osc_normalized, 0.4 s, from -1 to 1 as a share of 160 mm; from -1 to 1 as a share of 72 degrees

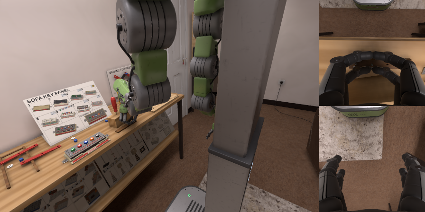R 66 -423 609, 0 0 -100, 100 -1 0, 126, tips 18 -74 147, 18 74 147, -18 74 147, -18 -74 147. L 509 -5 843, -4 0 -100, 1 100 0, 0, tips 18 8 130, 18 -5 130, -18 -10 132, -18 9 132. Base. Camera -181 475 1330, 60 -68 -43, -78 -62 -9

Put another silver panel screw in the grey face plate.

[0.000, 0.000, 0.000, 0.000, 0.000, 0.000, -1.00, 0.000, 0.000, 0.000, 0.000, 0.000, 0.000, 0.000, 0.000, 0.000, 0.000, 0.000, 0.000, -0.003, 0.003, 0.080, 0.000, 0.000, 0.000, 1.00, 0.000, 0.007, 0.000, 0.000, -0.007, 0.002, 0.000, 0.000, 0.000, 0.000, 0.000, 0.000, 0.000, 0.000, 0.000]
